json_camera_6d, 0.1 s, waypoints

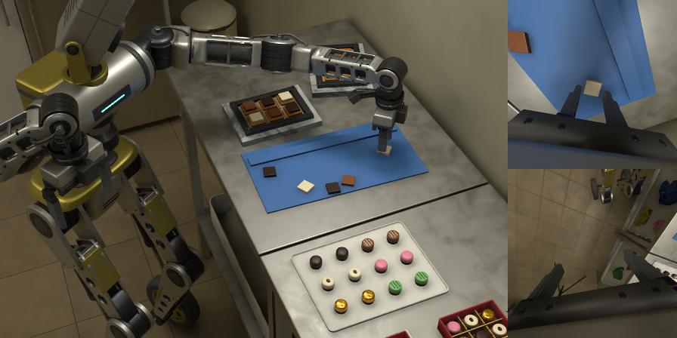R -316 62 1426, 4 72 69, 59 -58 57, 110. L 329 -71 1919, 4 72 69, 37 -65 66, 39. Base. Camera 1329, -4 -72 -69
{"right": {"position": [-0.316, 0.062, 1.426], "rotation": [-0.806, -0.382, 0.452, 0.590, -0.576, 0.566], "gripper": 0.110}, "left": {"position": [0.329, -0.071, 1.919], "rotation": [-0.927, -0.226, 0.298, 0.371, -0.651, 0.662], "gripper": 0.039}, "base": [0.000, 0.000, 0.000]}

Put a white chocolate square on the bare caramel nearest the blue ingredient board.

{"right": {"position": [-0.315, 0.062, 1.425], "rotation": [-0.806, -0.382, 0.452, 0.590, -0.575, 0.566], "gripper": 0.110}, "left": {"position": [0.330, -0.057, 1.932], "rotation": [-0.930, -0.215, 0.299, 0.365, -0.652, 0.665], "gripper": 0.040}, "base": [0.000, 0.000, 0.000]}
